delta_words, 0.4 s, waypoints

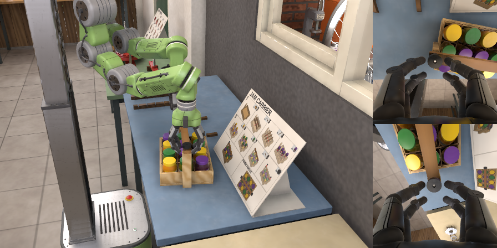R -3 660 1037, -1 100 0, 100 1 -7, 37, tips 18 -27 147, 18 27 146, -18 25 146, -18 -25 146. L -39 659 1322, 0 100 0, 20 0 -98, 37, tips 19 26 147, 18 -27 147, -18 -25 147, -18 26 147. Base. Camera 841, 0 48 88, 100 1 0

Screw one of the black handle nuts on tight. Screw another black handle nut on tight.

R right 14 up 1 away 6 ccw 54 close 1t500500500i500500500m500501500r500499500 L right 10 up 1 near 12 ccw 53 close 1t500500500i500500500m500499500r500500500 B500500500
